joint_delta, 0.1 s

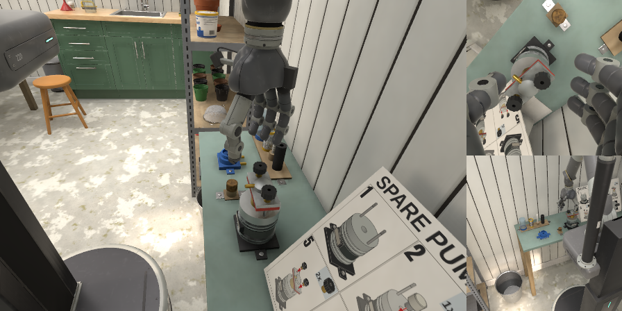R joints 11 33 0 116 -9 35 -58, 539 -92 224, 2 -1 -100, 78 63 1, 79, tips 0 -59 176, 30 43 178, 0 43 178, -30 43 178. Torso joints 925. Base. Camera 394 -486 481, 21 78 -59, 97 -22 6

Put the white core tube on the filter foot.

R426523475464535509640484t500511500i500495500m500495500r500495500 B500500500
